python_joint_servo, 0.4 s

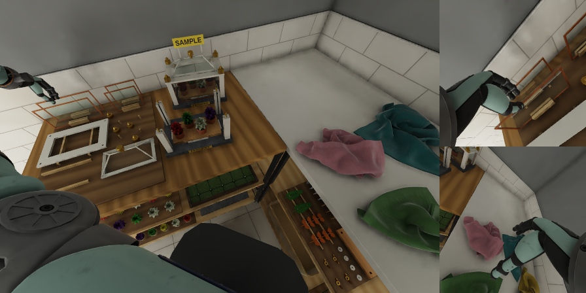R joints -36 113 70 121 120 -78 58, 427 -299 287, 0 0 -100, 98 20 0, 81, tips 13 -10 103, 18 89 104, 3 90 105. L joints 48 100 -66 35 145 -57 -1, 380 821 141, -2 -2 -100, -77 -64 3, 14, tips 13 -26 105, 20 -52 106, 5 -53 105. Torso joints 204. Base. Head 20 47. Camera 155 29 493, 50 23 -83, 34 -94 -6
right.servo_j([-0.634, 1.971, 1.221, 2.115, 2.094, -1.355, 1.013])
right.gripper.move(0.081)
right.move_thumb(0.013, -0.010, 0.103)
right.move_index(0.018, 0.089, 0.104)
right.move_middle(0.003, 0.090, 0.105)
left.servo_j([0.841, 1.742, -1.151, 0.618, 2.523, -0.989, -0.014])
left.gripper.move(0.014)
left.move_thumb(0.013, -0.026, 0.105)
left.move_index(0.020, -0.052, 0.106)
left.move_middle(0.005, -0.053, 0.105)
torso.move(0.204)
base.move(0.000, 0.000, 0.000)
head.move(0.351, 0.819)

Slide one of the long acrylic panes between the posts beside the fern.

left.servo_j([0.777, 1.765, -1.156, 0.692, 2.546, -0.889, -0.033])
left.gripper.move(0.013)
left.move_thumb(0.013, -0.027, 0.105)
left.move_index(0.020, -0.050, 0.106)
left.move_middle(0.005, -0.052, 0.105)
head.move(0.348, 0.820)
